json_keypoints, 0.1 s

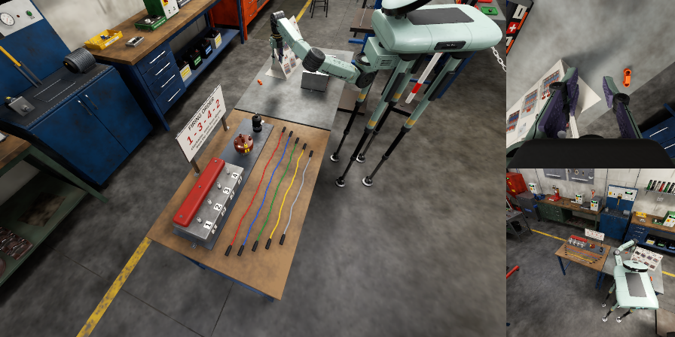R 729 -209 179, -1 0 -100, 92 39 -1, 36. Base. Camera 765 1218 947, 9 -57 -82, -100 -5 -7
{"arm": {"points": [730.8, -209.2, 299.5, 703.4, -220.2, 179.8, 754.9, -198.7, 179.1]}, "base": [0.0, 0.0, 0.000]}

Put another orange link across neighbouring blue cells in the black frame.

{"arm": {"points": [783.8, -217.0, 273.4, 759.6, -230.4, 153.3, 809.0, -204.3, 153.5]}, "base": [0.0, -0.1, 0.000]}
